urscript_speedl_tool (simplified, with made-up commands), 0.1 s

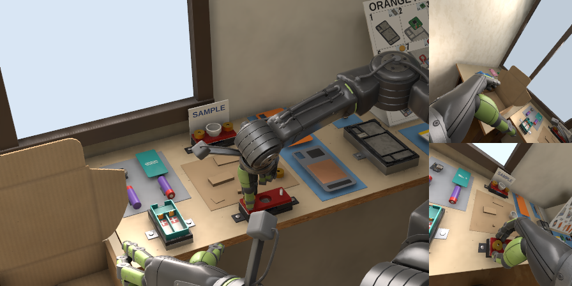R 34 855 1084, -1 100 -1, 5 1 100, 30, tips 15 24 124, 24 69 125, 6 69 125, -10 40 61, -21 39 55. L -80 611 666, -12 38 91, 99 10 9, 96, tips 15 12 123, 21 -106 124, 4 -106 125, -13 -107 122, -28 -104 102. Base. Camera 900, -2 56 83, 100 4 0

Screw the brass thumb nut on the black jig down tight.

right: speedl(in_tool([-0.001, 0.002, 0.004, 0.00, 0.00, -0.43]), a=5)
right: rq_move(177)
right: set_thumb([-0.001, 0.009, 0.008])
right: set_index([0.000, 0.000, 0.000])
right: set_middle([0.000, 0.000, 0.000])
right: set_ring([0.000, 0.000, 0.000])
right: set_little([0.000, 0.000, 0.000])
left: speedl(in_tool([0.000, 0.000, 0.000, 0.00, 0.00, 0.00]), a=5)
left: rq_move(0)
left: set_thumb([0.000, 0.000, 0.000])
left: set_index([0.000, 0.000, 0.000])
left: set_middle([0.000, 0.000, 0.000])
left: set_ring([0.000, 0.000, 0.000])
left: set_little([0.000, 0.000, 0.000])
set_base([0.000, 0.000, 0.00])
